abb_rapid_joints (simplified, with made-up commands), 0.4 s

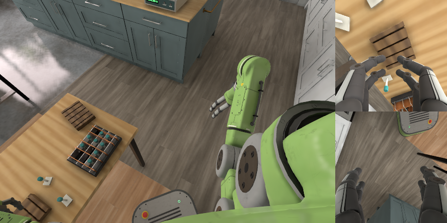R joints 36 -26 80 62 113 156 -2, 384 -414 973, 0 0 -100, 19 98 0, 126, tips 18 -74 147, 18 74 147, -18 74 147, -18 -74 147. L joints 59 -14 47 73 130 135 -95, 278 527 860, 0 0 -100, 97 26 0, 25, tips 18 20 146, 18 -20 147, -18 -20 146, -18 20 146. Torso joints 761. Base. Camera 98 -23 1594, 51 -17 -84, -32 -95 0
T_ROB_R: MoveAbsJ [35.7,-26.3,79.6,62.4,113.2,156.1,-1.6], v10, fine, tool0;
T_ROB_R: g_MoveTo 126.1;
T_ROB_R: Set_thumb [18.5,-73.8,146.7];
T_ROB_R: Set_index [18.4,73.7,146.7];
T_ROB_R: Set_middle [-18.4,73.7,146.7];
T_ROB_R: Set_ring [-18.4,-73.7,146.7];
T_ROB_L: MoveAbsJ [59.3,-14.0,46.8,73.3,130.1,134.8,-94.6], v10, fine, tool0;
T_ROB_L: g_MoveTo 24.6;
T_ROB_L: Set_thumb [18.4,20.4,146.4];
T_ROB_L: Set_index [18.4,-20.2,146.6];
T_ROB_L: Set_middle [-18.4,-20.4,146.5];
T_ROB_L: Set_ring [-18.4,19.7,146.3];
Set_torso [761.0];
Set_base [0.0,0.0,0.0];

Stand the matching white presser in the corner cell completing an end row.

T_ROB_R: MoveAbsJ [35.6,-26.2,79.6,62.4,113.2,156.0,-1.5], v10, fine, tool0;
T_ROB_L: MoveAbsJ [71.5,0.0,40.9,61.9,134.0,128.4,-98.8], v300, fine, tool0;
T_ROB_L: g_MoveTo 24.8;
T_ROB_L: Set_thumb [18.4,20.5,146.4];
T_ROB_L: Set_index [18.4,-19.8,146.5];
T_ROB_L: Set_middle [-18.4,-19.7,146.2];
T_ROB_L: Set_ring [-18.4,19.4,146.0];
Set_base [-0.1,-0.1,0.0];
